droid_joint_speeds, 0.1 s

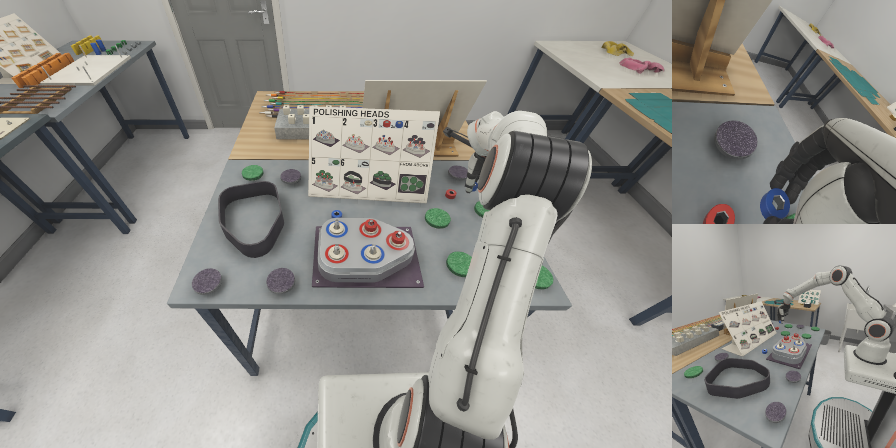R joints 22 40 77 -42 38 42, 757 -336 71, 1 0 -100, 62 -78 1, 27, tips 21 42 177, 34 92 178, 9 88 178, -14 57 85, -30 57 77. Torso joints 528. Base. Camera 21 153 713, 66 -2 -75, -3 -100 0

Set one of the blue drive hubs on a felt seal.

[-0.31, -0.43, 0.60, -0.32, 0.10, 0.63, 0.91, 0.000, 0.000, 0.000, 0.000, 0.000, 0.000, 0.000, 0.000, 0.000, -0.010, 0.002, -0.011, 0.000, 0.000, 0.000, 0.000, 0.000, 0.000, 0.00]
